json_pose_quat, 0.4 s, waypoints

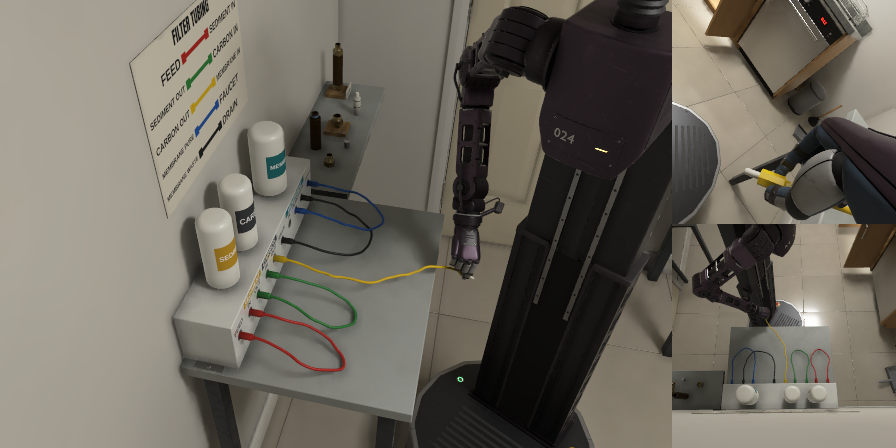R 51 -187 826, 4 -9 -100, 75 66 -3, 3, tips 13 28 104, 13 50 105, 6 38 52, -8 34 48, -18 34 44. Base. Camera 984 239 1851, -56 -49 -67, -66 75 0
{"arm": {"position": [0.051, -0.187, 0.826], "rotation": [0.037, 0.410, 0.911, -0.032], "gripper": 0.003, "thumb": [0.013, 0.028, 0.104], "index": [0.013, 0.050, 0.105], "middle": [0.006, 0.038, 0.052], "ring": [-0.008, 0.034, 0.048], "little": [-0.018, 0.034, 0.044]}, "base": [0.000, 0.000, 0.000]}

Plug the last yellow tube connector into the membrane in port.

{"arm": {"position": [0.030, -0.229, 0.868], "rotation": [-0.021, 0.256, 0.963, -0.079], "gripper": 0.000, "thumb": [0.016, 0.053, 0.092], "index": [0.018, 0.026, 0.093]}}
